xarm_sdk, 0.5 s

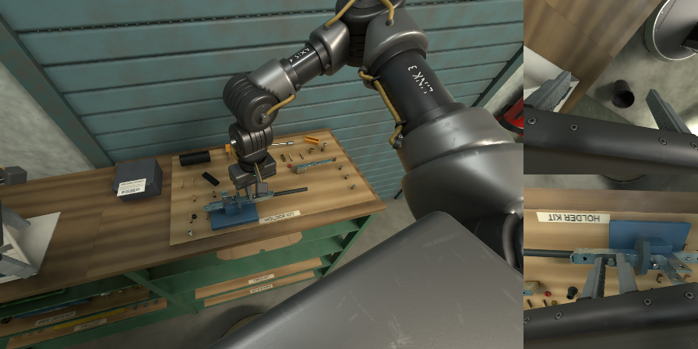R 441 -173 98, 0 0 -100, -3 100 0, 18. L 469 303 191, 0 0 -100, -97 -23 0, 110. Base. Head -27 50. Camera 119 -35 594, 57 -29 -77, -45 -89 0
right.set_servo_cartesian([441.3, -173.2, 97.7, -179.8, 0.0, -178.4])
right.set_gripper_position(138)
left.set_servo_cartesian([469.4, 303.0, 190.9, 179.9, -0.2, -76.9])
left.set_gripper_position(850)
base.move(0.0, 0.0, 0.0)
head.move(-26.8, 49.9)

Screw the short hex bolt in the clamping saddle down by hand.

right.set_servo_cartesian([441.5, -173.4, 98.1, -180.0, -0.1, -109.4])
left.set_servo_cartesian([469.2, 303.0, 190.8, 179.9, -0.2, -76.9])
